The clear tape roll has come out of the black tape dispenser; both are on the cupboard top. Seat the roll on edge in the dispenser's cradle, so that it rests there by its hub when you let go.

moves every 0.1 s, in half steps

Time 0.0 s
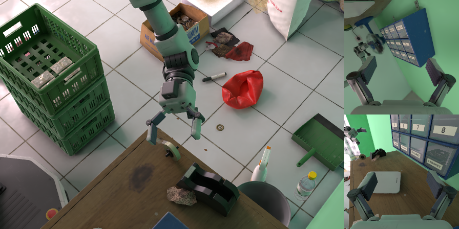C557 R406700255595507531531499405096e330622244 L496701362490507401590458488096e462632437

R498498500 L498498500
L496500501502500498500
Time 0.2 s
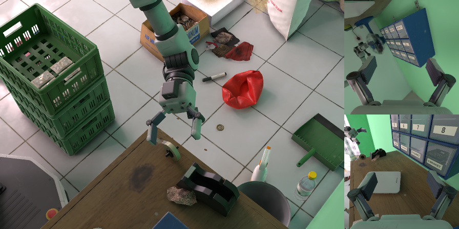C557 R406700255595507531531499405096e330622244 L496701362490507401590458488096e462632437

L492506499505500491500
L486520500513502481500
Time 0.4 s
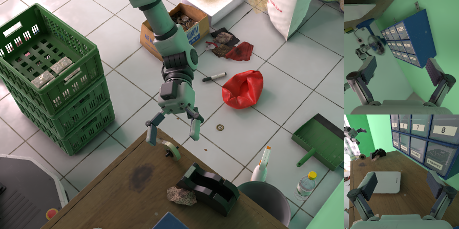C557 R406700255595507531531499405096e330622244 L496702362490510401588454487096e462631437

L480534501523506468500
L472546505533510454500
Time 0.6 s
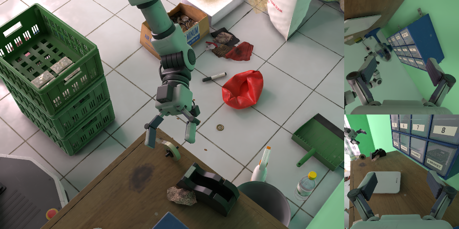C557 R406700255595507531531499405096e330622244 L494705362490517402583448482096e461630437

L468558512539516443500
L465564520545524431500
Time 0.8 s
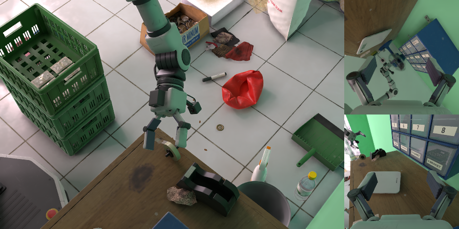C557 R406700255595507531531499405096e330622244 L491711363490532406570435470096e460628439

L467564530549534420500
L474556539550542412500
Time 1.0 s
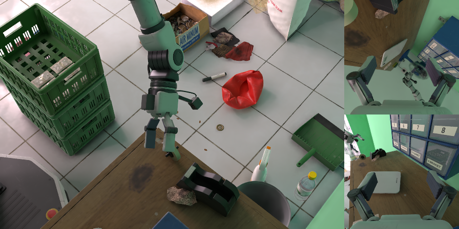C557 R406700255595507531531499405096e330622244 L487720367492555417537424447096e459625441

L484548547551548410500
L493536552551554408500
